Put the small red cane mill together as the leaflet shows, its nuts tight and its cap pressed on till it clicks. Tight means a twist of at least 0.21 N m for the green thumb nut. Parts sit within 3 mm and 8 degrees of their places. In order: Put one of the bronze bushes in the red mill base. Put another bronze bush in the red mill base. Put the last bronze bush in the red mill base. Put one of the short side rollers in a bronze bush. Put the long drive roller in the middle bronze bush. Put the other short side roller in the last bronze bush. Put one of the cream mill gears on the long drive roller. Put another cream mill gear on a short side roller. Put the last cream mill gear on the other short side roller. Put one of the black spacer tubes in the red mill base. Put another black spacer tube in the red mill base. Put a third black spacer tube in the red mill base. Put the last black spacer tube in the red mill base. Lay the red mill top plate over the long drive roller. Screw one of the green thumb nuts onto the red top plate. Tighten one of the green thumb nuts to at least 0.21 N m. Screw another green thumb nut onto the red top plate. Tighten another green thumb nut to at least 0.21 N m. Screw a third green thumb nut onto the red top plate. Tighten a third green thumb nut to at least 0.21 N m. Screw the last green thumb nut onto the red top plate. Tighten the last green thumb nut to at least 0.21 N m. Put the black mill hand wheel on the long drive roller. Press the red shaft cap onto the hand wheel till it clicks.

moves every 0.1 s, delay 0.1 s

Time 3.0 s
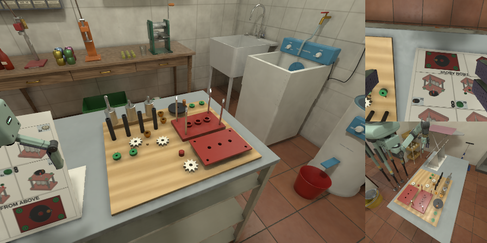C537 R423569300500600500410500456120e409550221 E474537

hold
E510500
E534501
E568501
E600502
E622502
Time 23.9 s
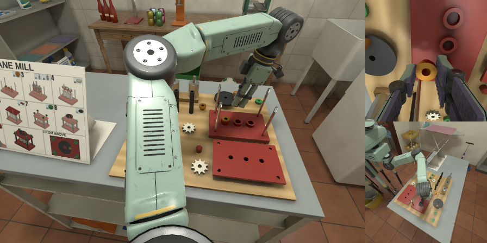C544 R549595372477597503490501400027e483542329 E490545

R505514479
R501518491
R500519498
R500513500500501500500
hold
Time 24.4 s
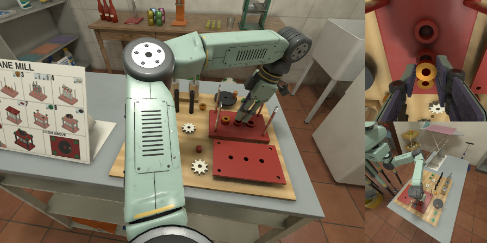C544 R551603364475597503487500401027e482543330 E490545

hold
hold
R500501501500499499500
R500503500
R500504500501500499500
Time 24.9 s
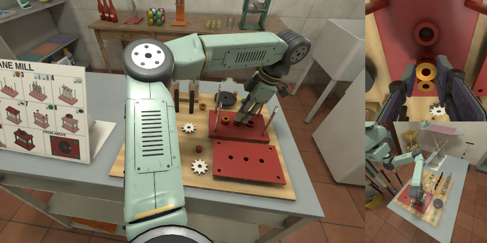C544 R551604364476597503487500401027e481544330 E490545

R501504500
R500504500500500497500
R499504500499500493500
R498506500498500491500
R499506500499500492500
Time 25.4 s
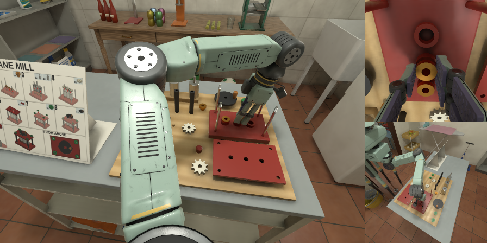C544 R551606364482598504487501401027e478545330 E490545

R499505500499500494500
R500504500
hold
hold
R500500500500500499515
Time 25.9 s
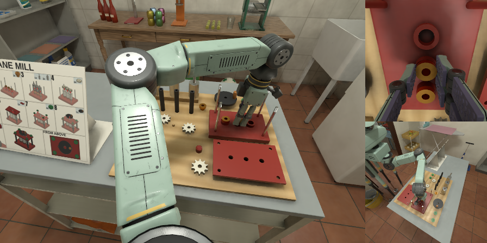C544 R550608364489599502487501401027e473548330 E490545

R500500500500500499511
hold
hold
hold
hold
R500490500
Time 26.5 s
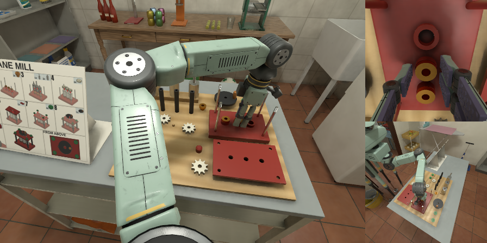C544 R550608364490599502487501401038e473548330 E490545

R500478500499500500500
R498464502
R495456505499501499508
R488454511500502498500
R480457517500504497500
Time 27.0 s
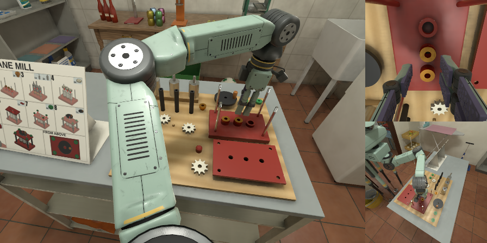C544 R549592366491600501486500401040e473542328 E490545

R472464524500505497500
R468471528499505498500
R463477532499505498500
R463483533499506498500
R464492532500506498500
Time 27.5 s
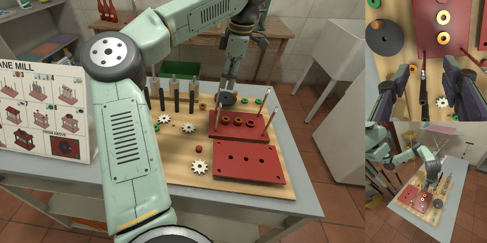C544 R533575379496600501477500403046e468539324 E490545

R469502527500505499500
R476515521500504499500
R483526516500503499500
R490540510500502499500
R496548504500501499500
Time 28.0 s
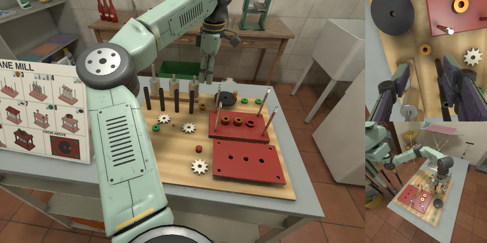C544 R520581391499600500470499405046e464544325 E490545

R499551501
R499547500
R500536500
R500524500
R500512500
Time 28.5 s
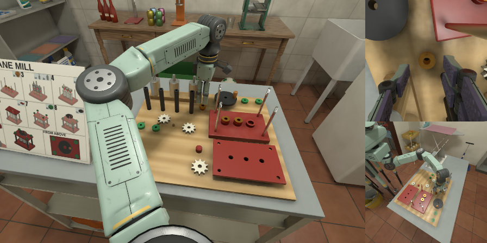C545 R519604392500600500469500405046e458555327 E490545

hold
hold
hold
R501506499
R501514499
R501517500
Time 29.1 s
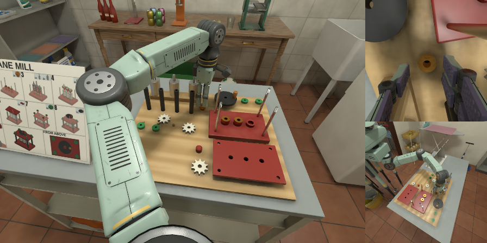C544 R520607391500600500469500405046e457557327 E490545

R500513500
R500508500
hold
hold
R500499500500500499472
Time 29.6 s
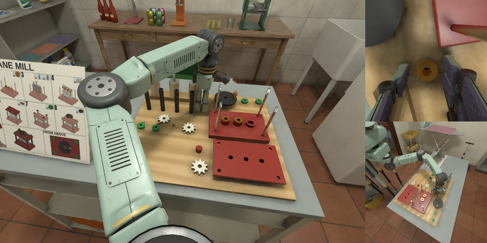C544 R520613391500600500470500405046e457559327 E490545

hold
hold
hold
hold
hold
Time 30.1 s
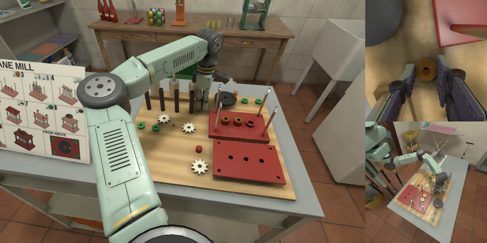C544 R520612391501600500470500405028e456559327 E490545

hold
hold
hold
hold
R500490500
R500477500
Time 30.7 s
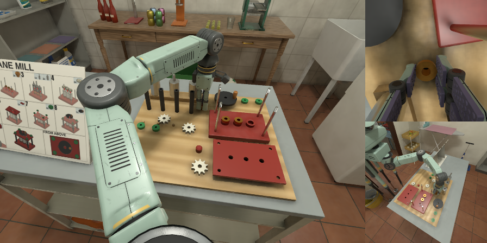C544 R520612391500600500470500405027e456559327 E490545

R500461500
R500453500
R501451500
R501456500500500501500
R505468501500499501500
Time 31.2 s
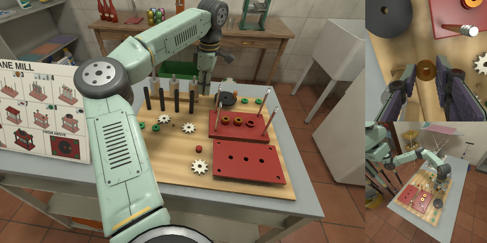C544 R520591391501600500470500405027e460550326 E490545

R512478502501499501500
R526490502501498502500
R539498502501496503500
R546504499501496503500
R544507495501496503500
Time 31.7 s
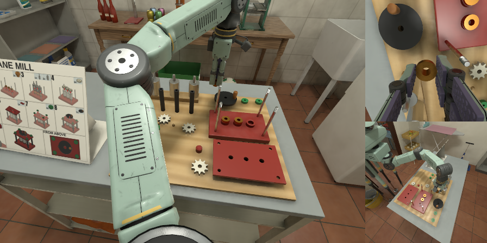C544 R532584392497600501474500404027e471545328 E490545

R537507491501497502500
R530508488501497502500
R528509482501497502500
R531510474500497502500
R532512464500496502500
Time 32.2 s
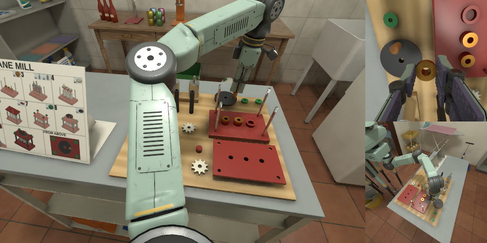C544 R550588385492600502479500402027e483545331 E490545

R527513458500496503500
R520514456500496503500
R514514461500496502500
R508515473
R504516485
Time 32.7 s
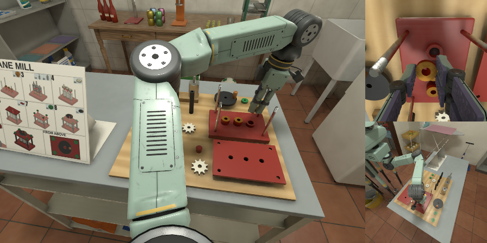C544 R562595365488599502486501401027e486544331 E490545

R500518495499499500500
R500519499
R500512500
R500504500
hold
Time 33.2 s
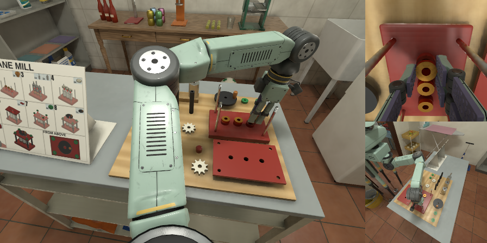C545 R562603362488599502487500401027e485547332 E490545

hold
R499501501
R499503501
R499504500499500499500
R501504499
R500504500499500498500e496499499
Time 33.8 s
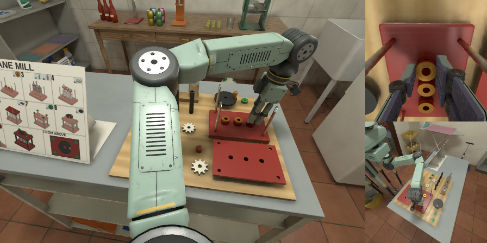C544 R562604363488599501487500401027e484548332 E490545

R499504500499500495500e488502499
R498504500499500491500
R498505500499500491500
R499505500499500494500
R499504500
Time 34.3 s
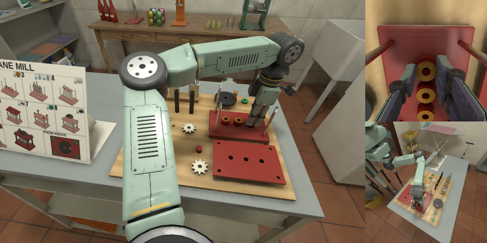C544 R561607363498600500487499401027e478551332 E490545

R500502500500500499500
R500501500
hold
hold
R500500500500500499514
R500500500500500499511
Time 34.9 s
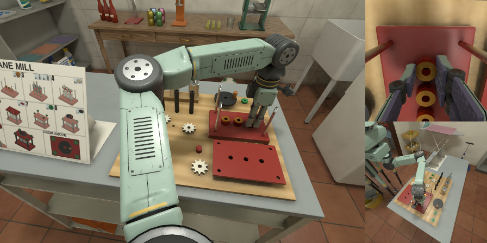C544 R561608363501600499487499401027e476552332 E490545

R500500500500500500500
hold
hold
hold
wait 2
R500489500
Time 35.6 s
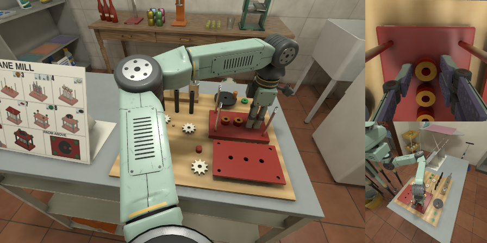C544 R561608363501600499487499401038e476552332 E490545

R500475500501500501500
R500459500
R500452500
R499458501
R499470504500500500522
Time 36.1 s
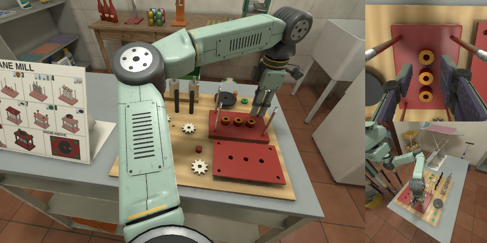C544 R561591363500600500487500401038e478545330 E490545

R494483514
R487493527
R478499540
R472502545
R468502545
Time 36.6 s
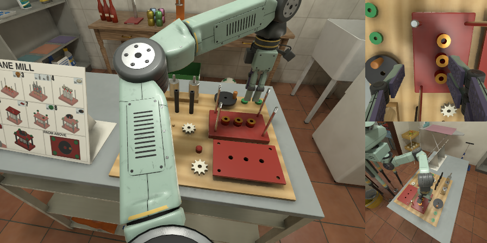C544 R554584375500600500487500401060e479543329 E490545

R466502542
R464503538
R460504536
R455504534
R451504531
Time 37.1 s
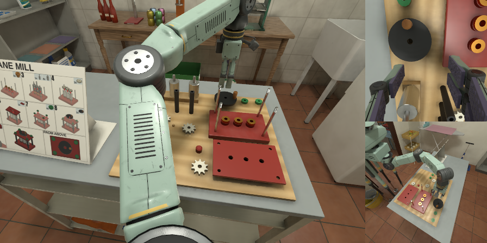C544 R535586396501600500487500401060e478547330 E490545

R450505527
R451506522
R461506516
R473506510
R488504504
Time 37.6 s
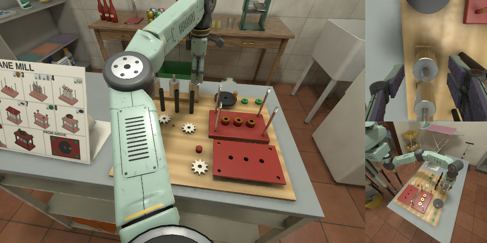C544 R512588408501600500487500401060e472549330 E490545

hold
hold
hold
hold
R500506500
R501514499
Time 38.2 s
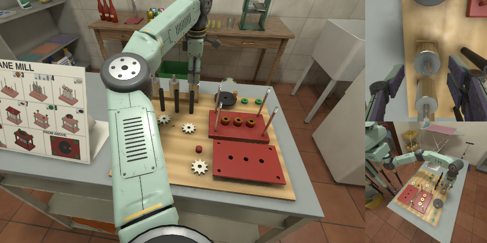C544 R510589408500600500487500401060e470550330 E490545

R501521499
R500523500
R499521500
R500515500
R501508500
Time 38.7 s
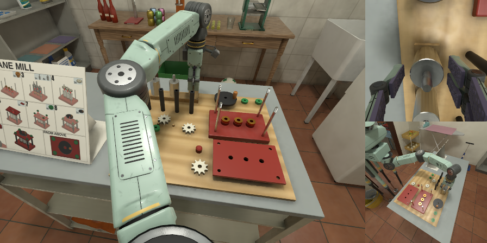C544 R510599408500600500487500401060e467554330 E490545

hold
hold
R499500500500500500473
hold
hold
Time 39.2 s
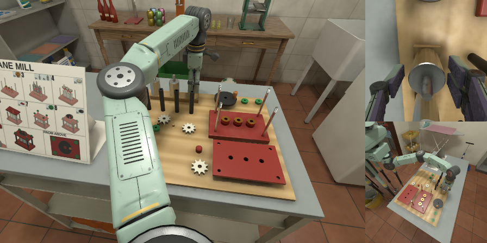C544 R511601408500600500487500401059e466555330 E490545

hold
hold
hold
hold
hold
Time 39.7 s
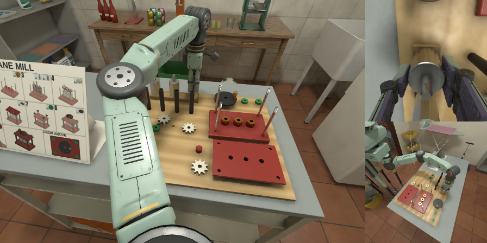C544 R510601408500600500487500401043e466555330 E490545

hold
hold
R500492500
R500483500
R501472500
R501465498
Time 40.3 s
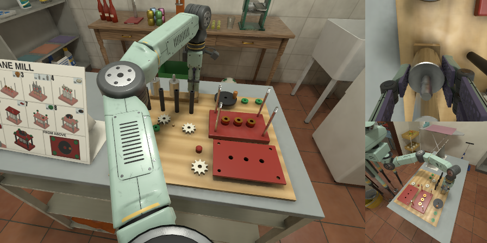C545 R510598408500600500487500401043e467554330 E490545

R502457491
R503451483
R507451471
R510457461
R515465456
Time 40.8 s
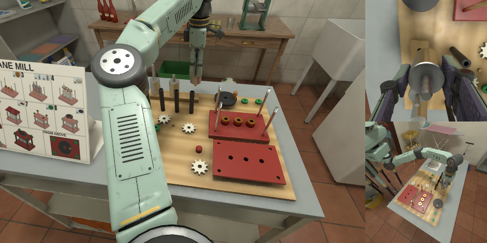C545 R512577401500600501487501401043e468543326 E490545

R521470454
R528475453
R531482456
R534494462
R533506468499500500500
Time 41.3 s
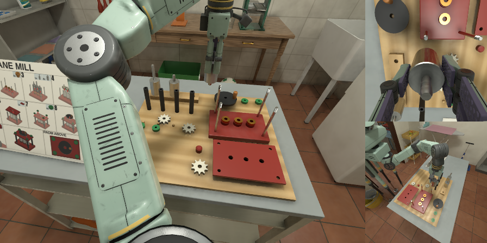C544 R524563378500600501487501401043e462534319 E490545

R529523476
R523536483
R515546490
R508549495
R503541498
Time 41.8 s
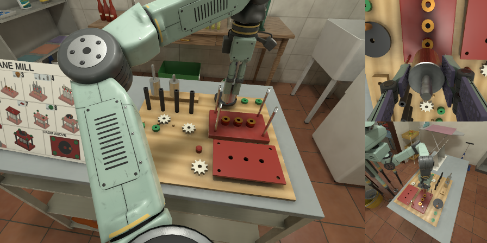C545 R537576367499600501487501401043e462537321 E490545

R500528499
R500512499
R500503500
hold
hold
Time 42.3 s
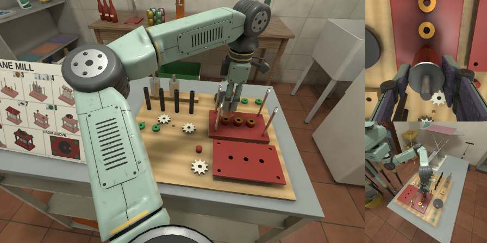C545 R538590366500600500487500401043e459543323 E490545

hold
R501500499
R502502499
R502503499
R500503500500500499500
R500503500
R500503500
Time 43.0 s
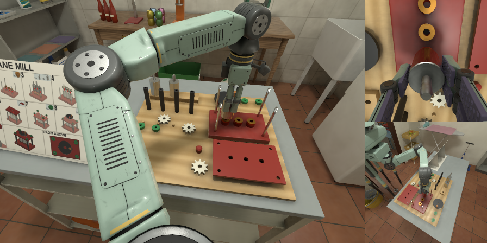C545 R538592366500600500487500401043e459544323 E490545

R500503499
R500503499
R500503500
R500503500
R500503500
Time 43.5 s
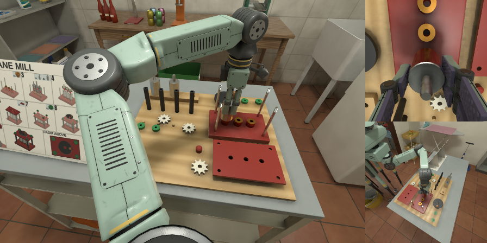C545 R538594366501600500487500401043e459545323 E490545

R500503500
hold
hold
R500501500500500500514
R500501500500500500509
